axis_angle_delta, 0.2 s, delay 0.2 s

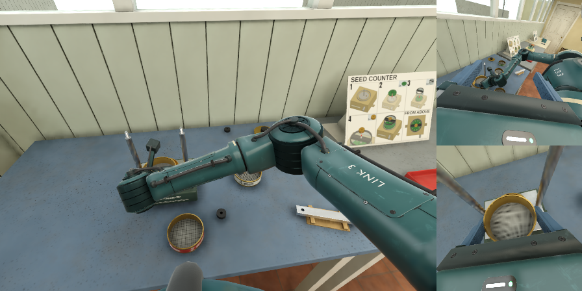R 519 107 129, 81 0 -59, 1 -100 0, 98. L 239 271 491, 50 -85 -16, -86 -50 -3, 110. Base. Head -8 40. Camera 113 -12 551, 76 -11 -64, -14 -99 0

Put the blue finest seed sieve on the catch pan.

right position: 3.9 -0.2 -0.6; rotation: 0.16 -0.44 0.88 0.1; gripper: 8.5
left position: 0.0 0.0 0.0
